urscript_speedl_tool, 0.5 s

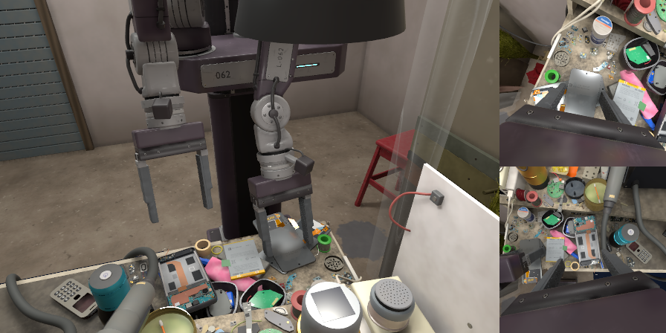R -134 366 451, 9 93 -36, -89 -9 -45, 85. L 58 484 476, 12 94 -31, -93 0 -36, 78. Camera 504, -2 53 85, 100 4 0

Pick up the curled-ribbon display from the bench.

speedl(in_tool([0.051, -0.016, 0.119, 0.07, 0.56, 0.15]), a=5) # right
rq_move(58) # right
speedl(in_tool([0.000, 0.000, 0.000, 0.00, 0.00, 0.00]), a=5) # left
rq_move(74) # left
